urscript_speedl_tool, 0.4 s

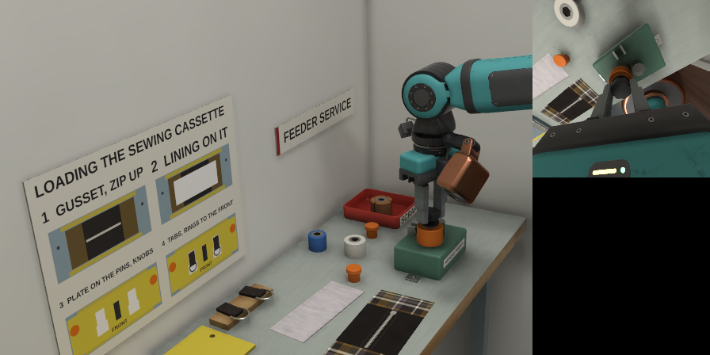R 255 550 1154, -1 100 0, 83 1 56, 31. Camera 661, -3 37 93, 100 7 0

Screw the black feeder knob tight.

speedl(in_tool([0.003, -0.003, 0.000, -0.01, 0.01, 2.02]), a=5)
rq_move(255)
